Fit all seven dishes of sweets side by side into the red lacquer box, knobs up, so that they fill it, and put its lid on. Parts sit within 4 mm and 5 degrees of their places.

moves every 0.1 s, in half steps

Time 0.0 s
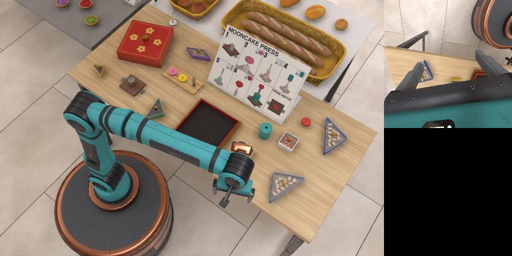C560 R529822364500600500403500525110

R498498499
B498497500
B492488500
B483475500
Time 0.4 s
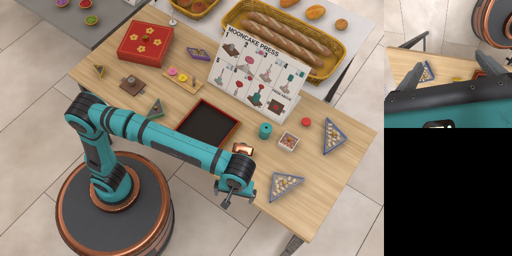C560 R531822362500600500403500525110

B475464500
B470456500
B467452500
B466451500
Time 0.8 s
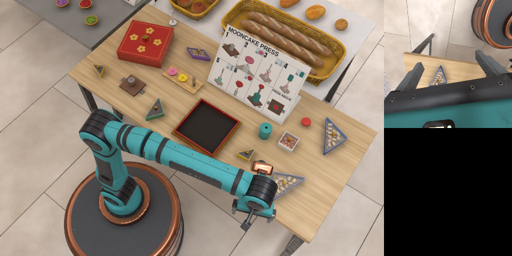C560 R544823347500600500403500525110

B467453500
B471458500
B477466500
B485477500
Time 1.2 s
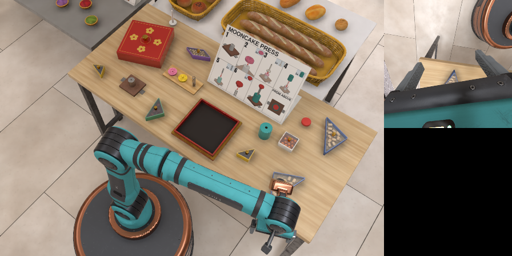C560 R560823329500600500403500525110

B493490500
hold
hold
hold
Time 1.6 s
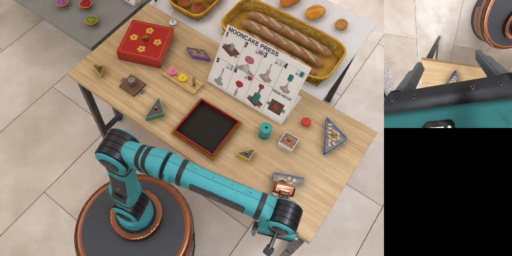C560 R560822328500600500403500525110

hold
hold
hold
R502504510500502500460
R508514525500506500460
